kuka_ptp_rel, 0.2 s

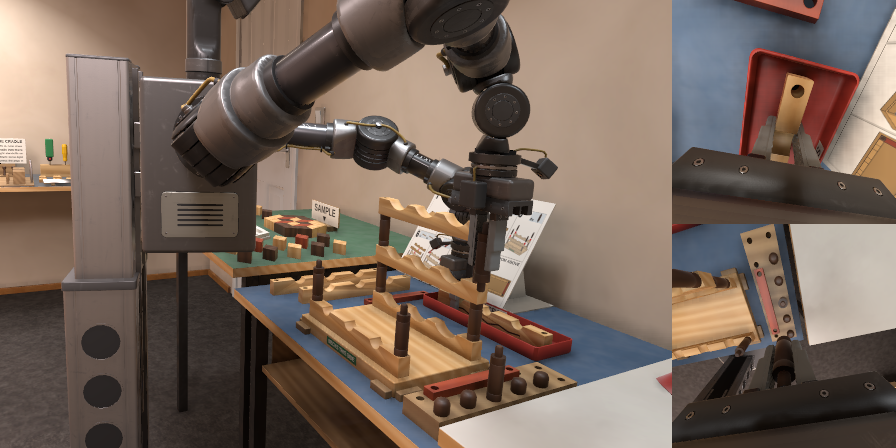R joints 135 49 -128 121 -74 23 -40, 440 -360 252, 0 0 -100, 27 -96 0, 22. L joints 91 -6 -128 47 -61 26 75, 643 83 22, 0 0 -100, 96 28 0, 24. Torso joints 666. Base. Camera 44 -1050 439, 24 95 -19, 97 -24 5

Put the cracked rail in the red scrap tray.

R: GRIP(0.4)
L: PTP_REL {A1 -0.18, A2 -0.09, A3 -0.04, A4 0.10, A5 0.02, A6 -0.59, A7 0.24}
L: GRIP(43.9)
